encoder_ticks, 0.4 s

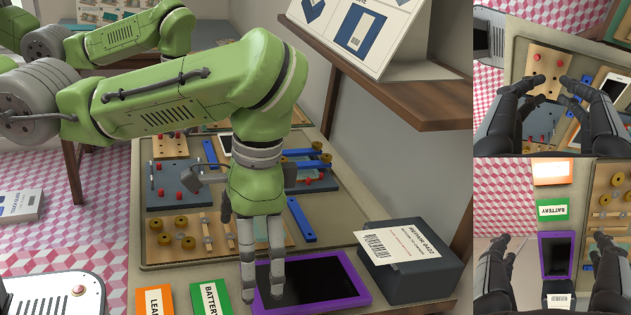R joints 28 13 60 39 122 146 4, 530 -438 120, 1 0 -100, 0 100 0, 126, tips 18 -74 147, 18 74 147, -18 74 147, -18 -74 147. L joints -22 -12 64 61 120 149 -25, 469 41 67, 0 -1 -100, 97 24 0, 21, tips 18 18 147, 18 -18 147, -18 -18 146, -18 18 147. Torso joints 686. Base. Camera 409 -824 512, 21 83 -52, 98 -21 5
2369,2197,2732,2489,3436,3704,2090,126,18,-74,147,18,74,147,-18,74,147,-18,-74,147,1802,1916,2779,2738,3409,3742,1759,21,18,18,147,18,-18,147,-18,-18,146,-18,18,147,686,0,0,2048

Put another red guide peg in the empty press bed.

2370,2197,2732,2490,3436,3704,2089,126,18,-74,147,18,74,147,-18,74,147,-18,-74,147,1836,1925,2735,2752,3441,3696,1760,21,18,18,147,18,-19,147,-18,-18,146,-18,18,146,686,0,0,2048
